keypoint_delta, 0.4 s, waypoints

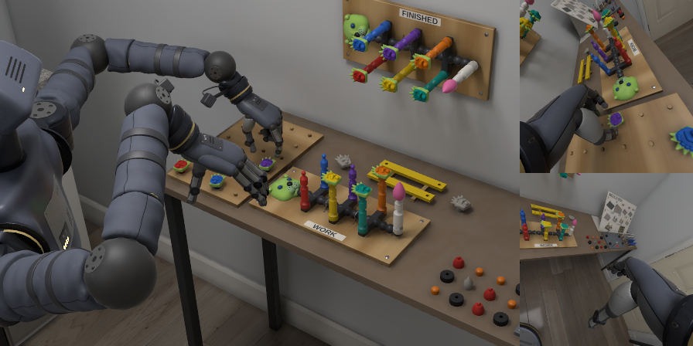R -117 881 1168, 0 100 0, 100 0 5, 96, tips 15 -12 123, 21 106 124, 4 106 125, -13 107 122, -28 104 102. L -65 1135 1668, 0 100 0, -91 0 41, 28, tips 15 -17 124, 15 -76 125, 6 -44 74, -10 -41 66, -21 -39 60. Base. Camera 1205, -4 58 81, 100 7 0

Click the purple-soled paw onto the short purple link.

R500500500 L501522502496501500503501496t500500500i500500500m500500499r500500499l500500500 B500500500
